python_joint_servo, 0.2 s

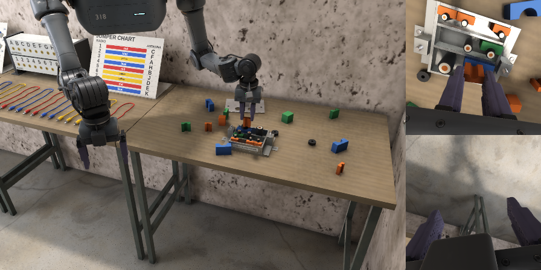R joints 31 -11 -12 81 -7 -114 22, 564 -81 212, 0 0 -100, 0 -100 0, 94. L joints -21 9 17 124 43 -111 100, 266 421 118, 0 1 -100, -45 -90 -1, 28. Torso joints 663. Base. Camera 1351 55 775, -83 14 -55, 19 98 -3
right.servo_j([0.534, -0.183, -0.213, 1.419, -0.116, -1.983, 0.383])
right.gripper.move(0.094)
left.servo_j([-0.371, 0.162, 0.296, 2.161, 0.748, -1.935, 1.740])
left.gripper.move(0.028)
torso.move(0.663)
base.move(0.000, 0.000, 0.000)

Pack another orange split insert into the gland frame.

left.servo_j([-0.347, 0.191, 0.161, 2.164, 0.709, -1.927, 1.830])
left.gripper.move(0.000)
